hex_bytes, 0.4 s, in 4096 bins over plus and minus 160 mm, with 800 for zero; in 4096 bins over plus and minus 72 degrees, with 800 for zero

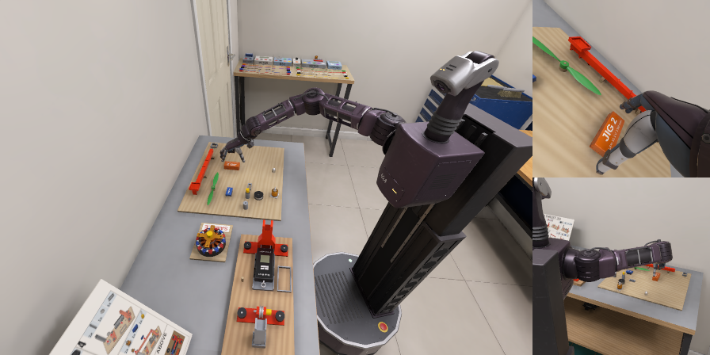R -124 703 908, 0 100 -2, -100 0 8, 81, tips 13 -10 103, 20 87 105, 5 89 105, -8 34 56, -18 33 50. Base. Camera 1614, 3 66 75, 100 -4 0

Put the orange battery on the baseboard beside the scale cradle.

7CF8188307FB7F5800017800800800800800800800800800800800800800800800800800800
